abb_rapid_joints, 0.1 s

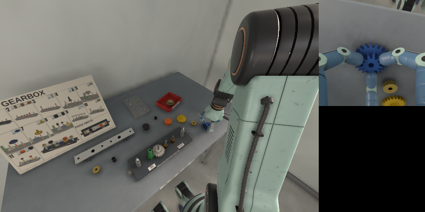R joints 54 10 123 14 41 -132, 213 -306 17, 0 0 -100, 37 93 0, 28, tips 0 -23 132, 19 10 133, -19 10 132. Torso joints 165. Base. Camera 46 160 569, 58 -43 -69, -60 -80 0
MoveAbsJ [53.6,9.8,123.4,13.7,40.9,-132.0], vmax, fine, tool0;
g_MoveTo 28.0;
Set_thumb [0.0,-23.2,132.1];
Set_index [18.6,10.3,132.8];
Set_middle [-19.0,10.3,132.4];
Set_torso [164.6];
Set_base [0.0,0.0,0.0];

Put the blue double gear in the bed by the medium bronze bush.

MoveAbsJ [53.1,5.8,122.8,12.5,45.3,-130.0], vmax, fine, tool0;
g_MoveTo 13.6;
Set_thumb [0.0,-18.5,129.3];
Set_index [10.6,6.3,128.7];
Set_middle [-12.0,6.8,127.8];
